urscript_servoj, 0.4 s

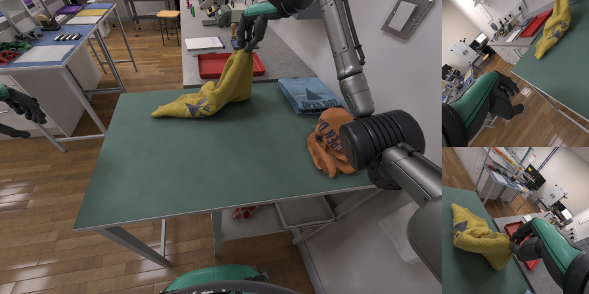R joints 67 22 -19 76 53 -82 -16, 661 -167 1113, 18 13 -98, 78 58 22, 1, tips 17 44 122, 23 59 126, 4 60 125, -13 53 121, -27 55 110. L joints 8 57 21 115 74 -77 -9, 470 369 1043, 15 -7 -99, -90 40 -17, 27, tips 15 -26 125, 21 -67 125, 4 -68 125, -13 -68 121, -28 -70 109. Torso joints 276. Base. Head -8 45. Camera 119 -11 1326, 63 -10 -77, -14 -99 1
servoj([1.1638, 0.3820, -0.3400, 1.3226, 0.9189, -1.4318, -0.2845]) # right
rq_move(253) # right
set_thumb([0.017, 0.044, 0.122]) # right
set_index([0.023, 0.059, 0.126]) # right
set_middle([0.004, 0.060, 0.125]) # right
set_ring([-0.013, 0.053, 0.121]) # right
set_little([-0.027, 0.055, 0.110]) # right
servoj([0.1417, 0.9984, 0.3690, 2.0102, 1.3000, -1.3486, -0.1650]) # left
rq_move(184) # left
set_thumb([0.015, -0.026, 0.125]) # left
set_index([0.021, -0.067, 0.125]) # left
set_middle([0.004, -0.068, 0.125]) # left
set_ring([-0.013, -0.068, 0.121]) # left
set_little([-0.028, -0.070, 0.109]) # left
set_torso([0.276])
set_base([0.000, 0.000, 0.0000])
set_head([-0.1404, 0.7851])

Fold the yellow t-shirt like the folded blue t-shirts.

servoj([1.1932, 0.3821, -0.3263, 1.3824, 0.9194, -1.4682, -0.2284]) # right
rq_move(255) # right
set_thumb([0.019, 0.065, 0.111]) # right
set_index([0.020, 0.040, 0.119]) # right
set_middle([0.004, 0.050, 0.121]) # right
set_ring([-0.013, 0.052, 0.121]) # right
set_little([-0.027, 0.054, 0.110]) # right
servoj([0.1429, 0.9990, 0.3671, 2.0098, 1.2994, -1.3480, -0.1644]) # left
rq_move(183) # left
set_thumb([0.015, -0.025, 0.125]) # left
set_ring([-0.013, -0.067, 0.121]) # left
set_little([-0.027, -0.069, 0.109]) # left
set_base([0.000, 0.000, -0.0002])
set_head([-0.1423, 0.7848])
